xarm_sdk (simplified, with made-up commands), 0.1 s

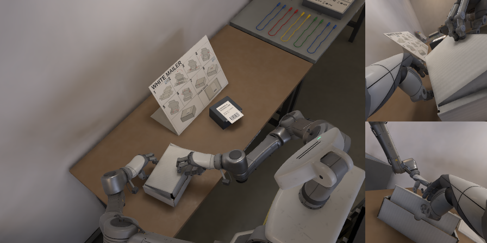R 511 -19 116, 47 40 -78, 78 21 58, 18, tips 17 39 130, 25 72 133, 6 74 132, -11 44 67. L 660 29 54, -17 -35 -92, -17 93 -33, 48, tips 13 -19 134, 25 -83 135, 7 -84 135, -11 -44 71. Base. Camera 96 428 1376, 37 -43 -82, -81 -58 -7
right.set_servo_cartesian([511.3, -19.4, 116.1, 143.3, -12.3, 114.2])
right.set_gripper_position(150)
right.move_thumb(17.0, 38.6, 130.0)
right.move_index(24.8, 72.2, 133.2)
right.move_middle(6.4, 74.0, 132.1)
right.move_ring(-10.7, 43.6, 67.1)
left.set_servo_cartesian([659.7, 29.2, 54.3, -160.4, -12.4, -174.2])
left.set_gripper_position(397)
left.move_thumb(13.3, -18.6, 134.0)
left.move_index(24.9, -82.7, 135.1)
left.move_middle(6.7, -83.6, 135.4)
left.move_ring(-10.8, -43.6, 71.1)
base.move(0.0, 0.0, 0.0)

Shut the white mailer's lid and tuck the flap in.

right.set_servo_cartesian([512.2, -18.7, 111.9, 151.0, -12.7, 112.0])
right.set_gripper_position(198)
right.move_thumb(15.0, 29.6, 134.0)
right.move_index(25.8, 77.2, 135.2)
right.move_middle(6.4, 79.0, 135.2)
right.move_ring(-10.7, 43.6, 71.1)
left.set_servo_cartesian([659.2, 29.0, 54.0, -160.3, -12.4, -174.4])
left.move_thumb(13.2, -18.0, 134.0)
left.move_index(25.5, -82.3, 135.1)
left.move_middle(6.7, -84.0, 135.4)
left.move_ring(-10.8, -43.7, 71.0)
